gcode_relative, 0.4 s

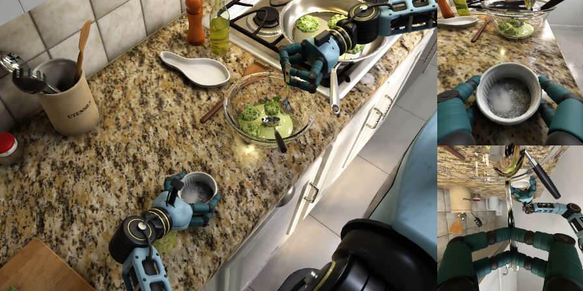R 415 -147 209, 27 93 -26, -96 29 3, 0, tips 19 -5 109, 19 5 109, -19 6 108, -19 -4 108. L 435 113 29, 11 -84 -53, -99 -12 -1, 81, tips 18 47 130, 19 -50 131, -19 -48 131, -19 45 131. Camera 119 394 825, 38 -43 -82, -75 -66 0

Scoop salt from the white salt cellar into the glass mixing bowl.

T2 G91 G1 X0.0 Y0.0 Z0.0 A0.0 B0.0 C0.0 S66.1
